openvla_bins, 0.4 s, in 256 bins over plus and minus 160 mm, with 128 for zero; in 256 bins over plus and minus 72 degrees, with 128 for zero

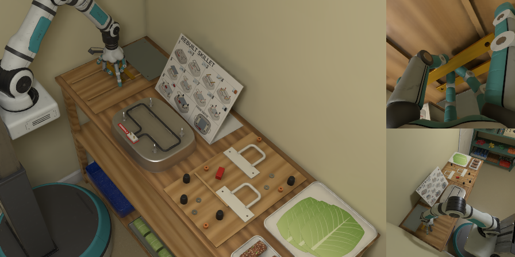R -374 -274 2238, -4 67 74, 79 -44 43, 20, tips 0 -19 147, 97 -31 142, 9 14 147, -10 14 146, -97 -31 142. Base. Camera 1556, 4 -66 -75

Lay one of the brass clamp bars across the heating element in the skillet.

152 133 69 127 149 151 7 128 128 128 125 129 129 128 128 128 127 128 129 132 129 129 128 128 128
